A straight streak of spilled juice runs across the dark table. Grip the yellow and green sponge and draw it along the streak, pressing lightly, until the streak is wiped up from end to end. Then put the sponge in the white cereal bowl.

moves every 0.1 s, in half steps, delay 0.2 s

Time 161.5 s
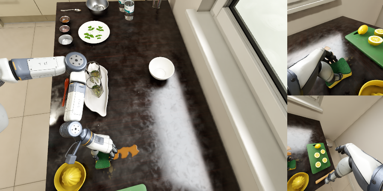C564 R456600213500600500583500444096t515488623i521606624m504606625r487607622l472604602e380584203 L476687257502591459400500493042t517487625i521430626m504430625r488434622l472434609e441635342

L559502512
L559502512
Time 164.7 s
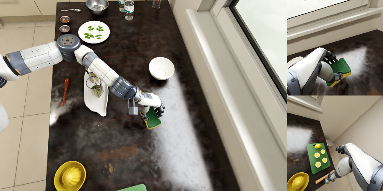C564 R456601213500600500583500444096t515488623i521606624m504606625r487607622l472604602e380584203 L526660302522591465406510468041t517486625i521430626m504430625r488434622l472434609e438621352

L525504600505480489500
L525502600505480491500
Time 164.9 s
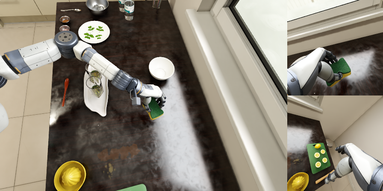C564 R456601213500600500583500444096t515488623i521606624m504606625r487607622l472604602e380584203 L529660313528590468409514461041t517486625i521430626m504430625r488434622l472434609e436621355

L525502600505480491500
L527500600505480491500
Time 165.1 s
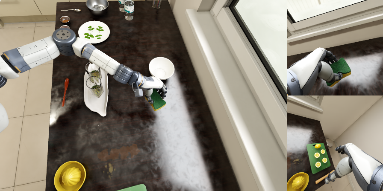C564 R456600213500600500583500444096t515488623i521606624m504606625r487607622l472604602e380584203 L532661324534590472413519455041t517486625i521430626m504430625r488434622l472434609e433620358

L527502599506480491500
L525502598506482491500
